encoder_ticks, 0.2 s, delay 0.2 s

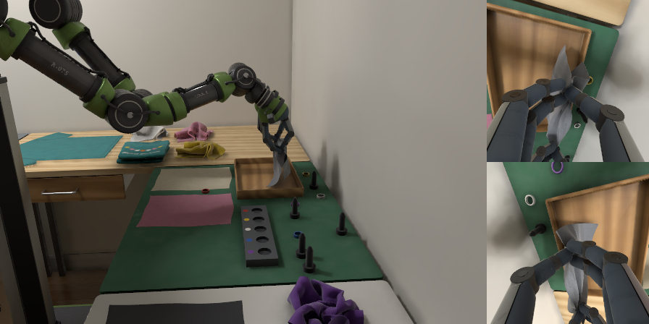R joints -26 41 63 -29 -59 -143, 753 45 134, 21 0 -98, -97 10 -21, 0, tips 0 -2 143, 12 7 145, -12 9 145. L joints -5 30 82 -9 -60 -168, 753 177 134, 22 0 -98, 97 10 22, 0, tips 0 4 145, 12 -11 144, -12 -7 147. Torso joints 609. Base. Camera 589 -1149 509, 4 94 -33, 100 -5 -2
1749,2516,2763,1723,1375,426,0,0,-2,143,12,7,145,-12,9,145,1987,2393,2976,1944,1369,137,0,0,4,145,12,-11,144,-12,-7,147,609,0,0,2048

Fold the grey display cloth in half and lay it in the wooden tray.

1749,2513,2764,1723,1376,426,0,0,4,140,12,1,143,-12,2,142,1986,2391,2974,1942,1372,139,0,0,-9,138,12,-8,143,-12,5,142,609,0,0,2048
